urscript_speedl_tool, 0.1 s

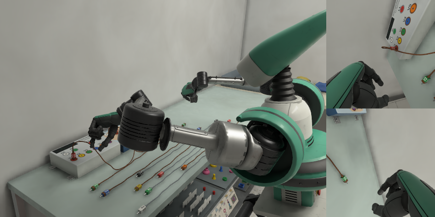R 165 448 1386, 36 73 58, -85 0 53, 11, tips 15 28 125, 16 65 126, 7 44 75, -10 40 66, -21 39 59. L -225 445 838, -36 73 -58, 85 1 -52, 11, tips 15 -28 124, 15 -66 125, 6 -43 74, -10 -40 66, -21 -39 60. Base. Camera 1419, 1 34 94, 100 -2 0

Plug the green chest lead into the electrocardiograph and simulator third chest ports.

speedl(in_tool([0.108, 0.054, 0.106, 0.00, -0.22, 0.00]), a=5) # right
rq_move(227) # right
set_thumb([0.000, 0.000, 0.000]) # right
set_index([0.000, 0.000, 0.000]) # right
set_middle([0.000, 0.000, 0.000]) # right
set_ring([0.000, 0.000, 0.000]) # right
set_little([0.000, 0.000, 0.000]) # right
speedl(in_tool([0.108, -0.007, 0.113, 0.02, -0.22, -0.02]), a=5) # left
rq_move(225) # left
set_thumb([0.000, 0.000, 0.000]) # left
set_index([0.000, 0.000, 0.000]) # left
set_middle([0.000, 0.000, 0.000]) # left
set_ring([0.000, 0.000, 0.000]) # left
set_little([0.000, 0.000, 0.000]) # left
set_base([0.000, 0.000, 0.00])
